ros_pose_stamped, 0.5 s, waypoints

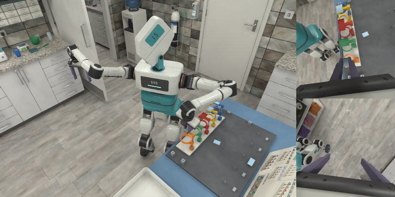R 171 -604 234, 0 0 -100, 0 -100 0, 128. L 377 292 181, -34 1 -94, 40 91 -13, 21. Base. Camera 1176 380 1079, -71 -30 -64, -35 93 -5
right_pose: {position: {x: 0.1707, y: -0.6041, z: 0.2343}, orientation: {x: -1.000, y: 0.000, z: 0.000, w: 0.000}}
right_gripper: {position: 0.1280}
left_pose: {position: {x: 0.3768, y: 0.2920, z: 0.1806}, orientation: {x: -0.213, y: -0.962, z: 0.031, w: 0.168}}
left_gripper: {position: 0.0208}
base: {forward: 0.0000, left: 0.0000, turn_left: 0.000}

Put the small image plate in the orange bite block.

left_pose: {position: {x: 0.3785, y: 0.2913, z: 0.1789}, orientation: {x: -0.209, y: -0.954, z: -0.010, w: 0.215}}
left_gripper: {position: 0.0000}
